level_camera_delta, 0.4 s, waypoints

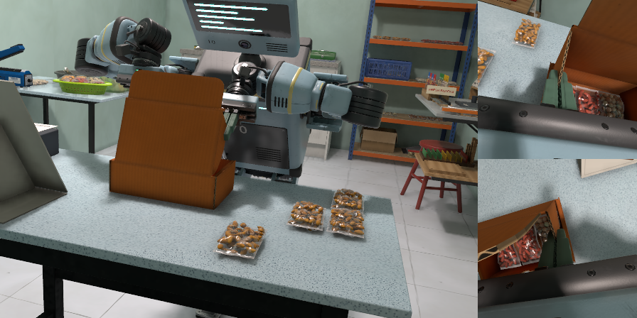R -239 210 1111, -12 90 -42, -95 1 31, 2. L -16 226 1053, -20 54 -82, -97 -1 23, 2. Base. Camera 382, 2 26 97, 100 -8 0

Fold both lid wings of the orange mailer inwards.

R505528523469498509499 L505528519469502508498 B500500500
